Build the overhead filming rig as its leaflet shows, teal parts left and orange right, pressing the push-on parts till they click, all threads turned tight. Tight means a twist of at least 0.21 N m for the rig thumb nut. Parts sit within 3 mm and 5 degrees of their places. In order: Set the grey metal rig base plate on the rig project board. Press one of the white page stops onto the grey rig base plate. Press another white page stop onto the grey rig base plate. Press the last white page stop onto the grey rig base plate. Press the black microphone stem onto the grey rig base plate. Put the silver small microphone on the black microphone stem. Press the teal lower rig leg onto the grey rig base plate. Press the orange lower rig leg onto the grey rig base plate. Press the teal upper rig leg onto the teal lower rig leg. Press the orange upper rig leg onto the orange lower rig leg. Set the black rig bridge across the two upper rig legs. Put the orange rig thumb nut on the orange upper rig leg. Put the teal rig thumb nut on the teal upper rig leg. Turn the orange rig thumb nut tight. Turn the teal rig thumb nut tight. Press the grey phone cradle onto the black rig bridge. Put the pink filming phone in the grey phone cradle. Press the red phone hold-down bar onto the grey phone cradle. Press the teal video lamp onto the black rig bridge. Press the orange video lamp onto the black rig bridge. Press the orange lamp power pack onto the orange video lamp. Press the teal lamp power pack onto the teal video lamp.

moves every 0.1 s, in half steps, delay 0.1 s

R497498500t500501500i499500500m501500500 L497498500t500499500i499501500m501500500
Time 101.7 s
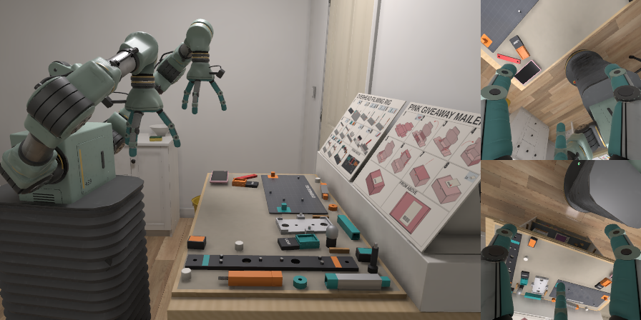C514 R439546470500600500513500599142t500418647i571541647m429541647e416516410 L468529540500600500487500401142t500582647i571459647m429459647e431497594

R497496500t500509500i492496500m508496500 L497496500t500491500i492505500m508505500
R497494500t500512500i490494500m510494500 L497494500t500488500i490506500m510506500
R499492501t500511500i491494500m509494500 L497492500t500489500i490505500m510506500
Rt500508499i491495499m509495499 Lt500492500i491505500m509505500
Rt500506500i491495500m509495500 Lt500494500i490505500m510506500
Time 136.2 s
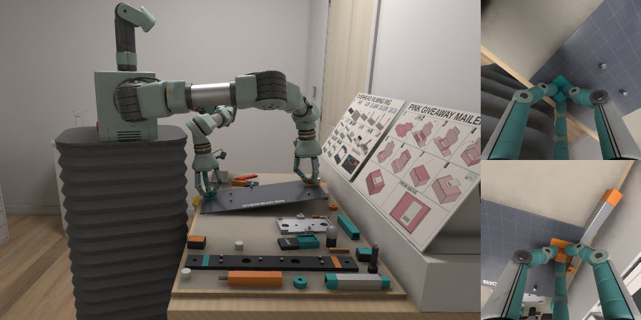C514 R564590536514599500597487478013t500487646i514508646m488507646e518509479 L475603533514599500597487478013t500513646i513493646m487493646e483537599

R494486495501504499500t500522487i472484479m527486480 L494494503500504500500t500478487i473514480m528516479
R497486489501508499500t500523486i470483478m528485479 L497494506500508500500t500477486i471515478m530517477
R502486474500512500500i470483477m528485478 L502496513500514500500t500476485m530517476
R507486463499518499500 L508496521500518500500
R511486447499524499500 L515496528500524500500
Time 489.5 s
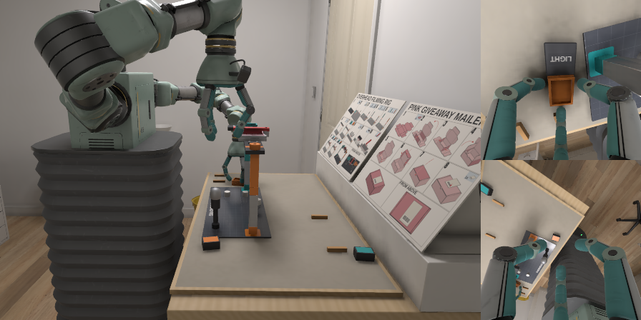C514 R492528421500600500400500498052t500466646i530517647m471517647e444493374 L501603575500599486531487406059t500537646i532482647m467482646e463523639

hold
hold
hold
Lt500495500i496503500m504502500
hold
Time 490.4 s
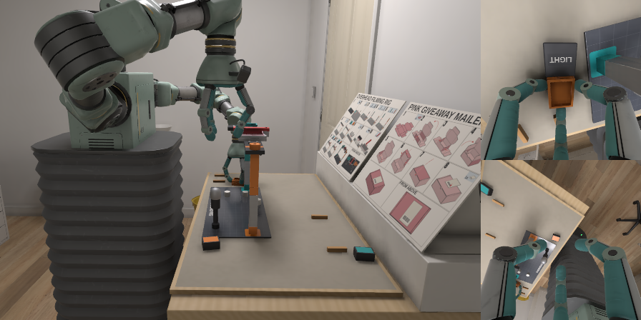C514 R492528421500600500400500498052t500466646i530517647m471517647e444493374 L500604575500599486531487406048t500532647i528484647m472484646e463523639

Lt500497499i497503498
Lt500491497i489507496m509505497
Lt500484495i481511493m516509494
Lt500483494i480512491m518510492
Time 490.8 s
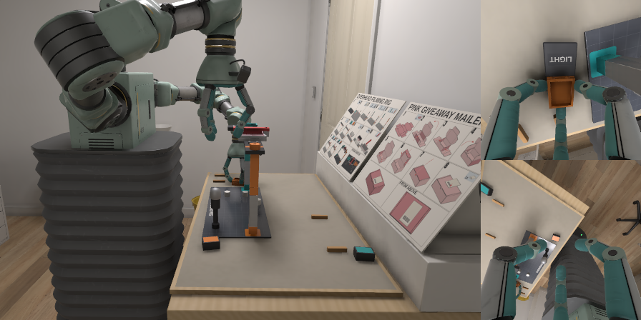C514 R492528421500600500400500498052t500466646i530517647m471517647e444493374 L500604575500599486531487406045t500531646i526484646m474485646e463523639

hold
hold
L499490499i482513491
L499478499500498500500
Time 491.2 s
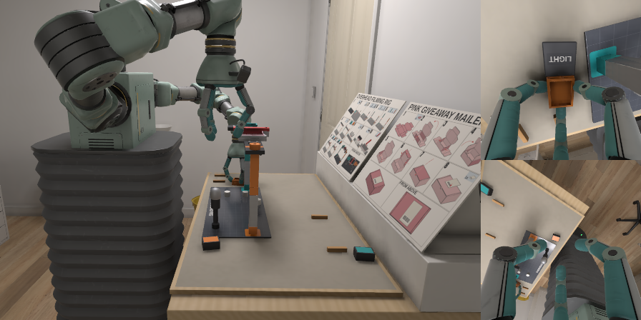C514 R492528421500600500400500498052t500466646i530517647m471517647e444493374 L500604575500599486531487406043t500530646i525484646m475486645e463523639

L499452499500490500500
L497428500501480501500
L497400500503462506500i483514492
L497382500505446507500
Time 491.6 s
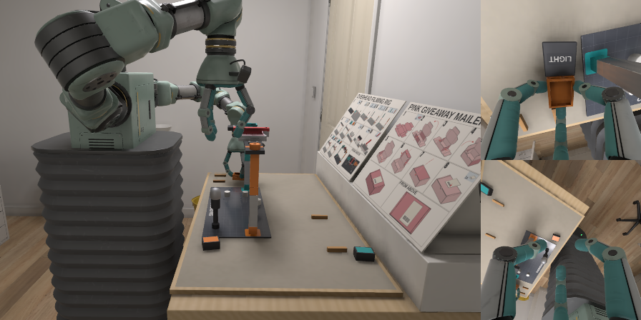C514 R492528421500600500400500498052t500466646i530517647m471517647e444493374 L500596575501599487538487408043t500530646i525484646m475486645e462520639

L497370500506432508500
L497366500506426508500
L499362499505422510500
L499362499506422508500
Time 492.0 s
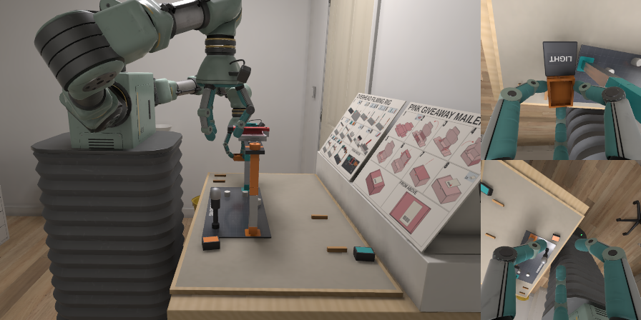C514 R492528421500600500400500498052t500466646i530517647m471517647e444493374 L500576575501599490569492428043t500530646i525484646m475486645e461512640

L499362499506422508500e506428481
L496362499506422508500
L497362500507422507500
L497362497507422507500
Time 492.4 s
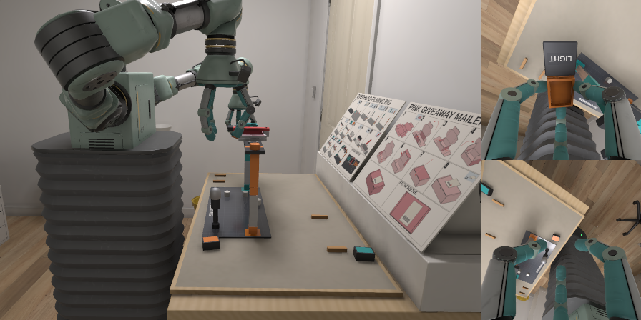C514 R492528421500600500400500498052t500466646i530517647m471517647e444493374 L501553575500600493594498466043t500530646i526484646m475486645e461501638

L498368490507422504500
L499380480507420504500i483515492m515509494
L502406456507420504500
L506434429507420504500
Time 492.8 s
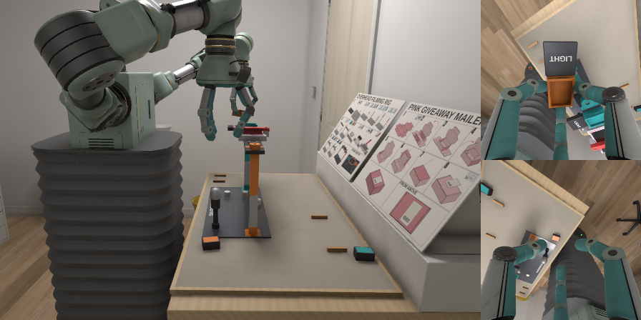C514 R492528421500600500400500498052t500466646i530517647m471517647e444493374 L501533573500600497600501510043t500530646i526485646m476486645e462489633

L510464401509422502500
L512482381507422501500
L515494369508422500500
L513498365507420498500
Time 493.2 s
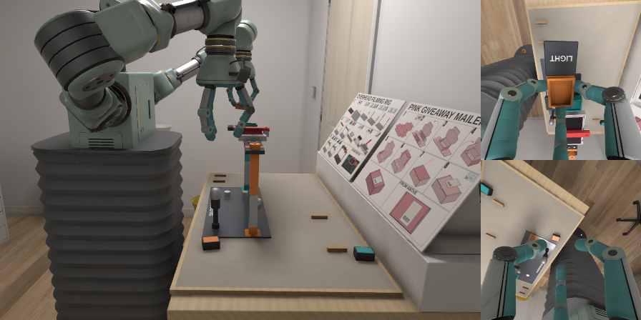C514 R492528421500600500400500498052t500466646i530517647m471517647e444493374 L503526557498600502585501552043t500530646i526485647m476486645e472483621

L513498365507420498500
L513498365506420497500
L512498366506420497500
L512500366507420495500
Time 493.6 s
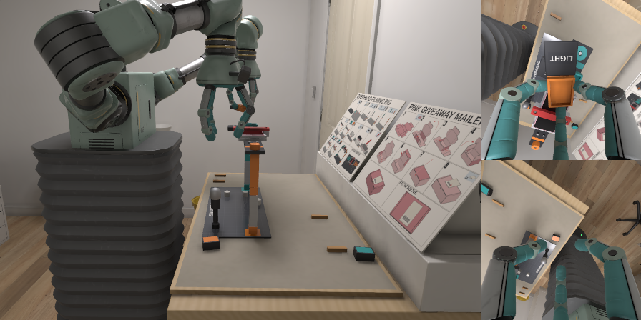C514 R492528420500600500400500498052t500466646i530517647m471517647e444493374 L505526535498600505554497584043t500530646i526485647m476486645e485481601

L513502368507420495500
L513504368508420494500
L513508368508420494500
L513514368507422493500
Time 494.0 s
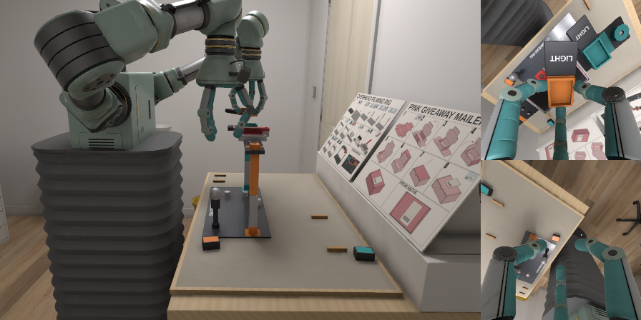C514 R492528420500600500400500498052t500466646i530517647m471517647e444493374 L508527513497600509512491599043t500530646i526485647m476486645e492480578

L513520371507422493500
L512526375508424491500i482515491m513510494
L511530391508432491500
L506534411505444491500
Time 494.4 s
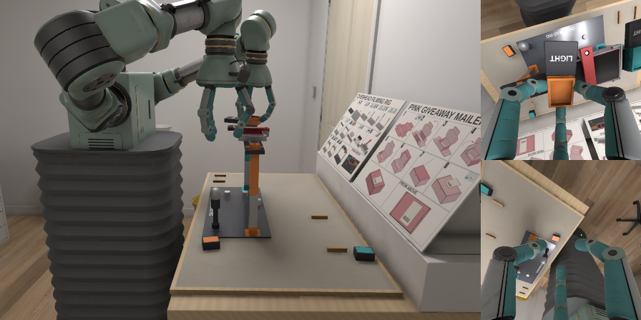C514 R492528420500600500400500498052t500466646i530517647m471517647e444493374 L510531491496599513468487594043t500530646i526485647m476486645e494482554

L505530442503462494500
L502526469500478497500
R497496506 L500514489
hold
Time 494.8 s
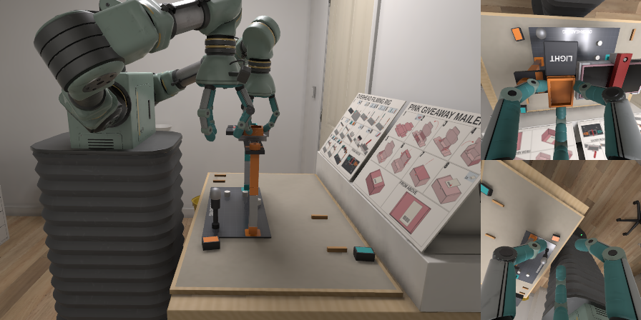C514 R492528420500600500400500498052t500466646i530517647m471517647e444492374 L512536481496599514449486585043t500530646i526485646m476486645e493486540

hold
hold
hold
hold
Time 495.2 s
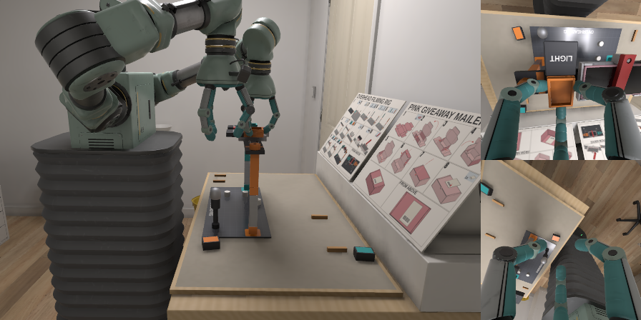C514 R492528421500600500400500498052t500466646i530517647m471517647e445492374 L512536481496599514448486584043t500530646i526485646m476486645e493487540

L497498503
L497498506
hold
Lt501484494i481515490m513509495
hold
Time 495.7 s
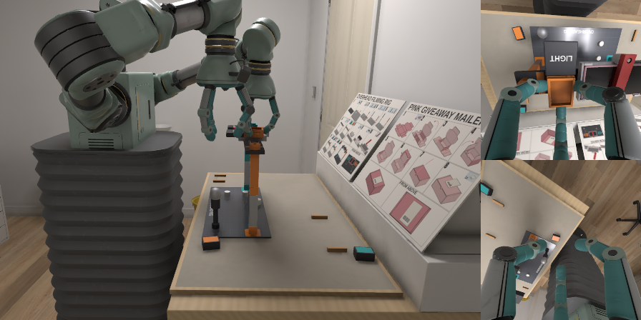C514 R492528421500600500400500498052t500466646i530517647m471517647e444492374 L512537481496599514448486584043t500530646i526485646m476486645e493487540

hold
L496502504499498499500
L497508506496496499500
L497512506
